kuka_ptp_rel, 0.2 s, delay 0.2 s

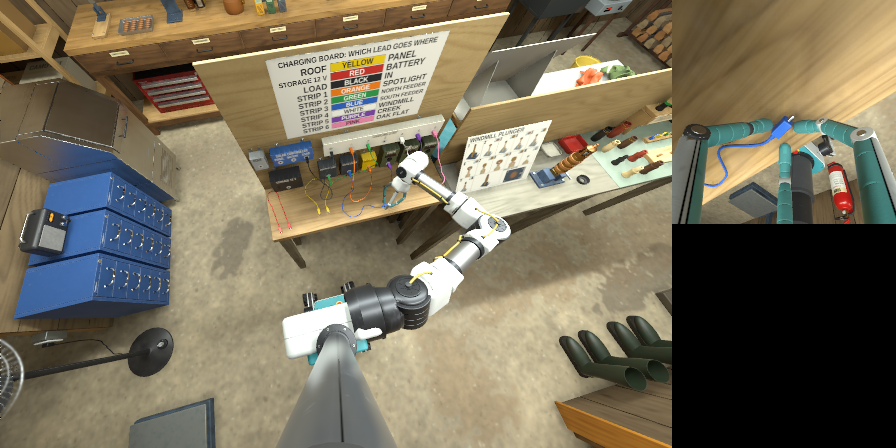R joints 56 70 -65 102 93 -83 -170, 483 -399 16, -11 25 -96, -95 -31 3, 27, tips 0 -22 199, 16 11 199, -15 10 199. Torso joints 427. Base. Camera 38 -25 1047, 37 -8 -93, -24 -97 -1

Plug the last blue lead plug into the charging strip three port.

PTP_REL {A1 0.56, A2 0.17, A3 0.24, A4 0.54, A5 0.04, A6 -0.89, A7 1.11}
GRIP(29.5)
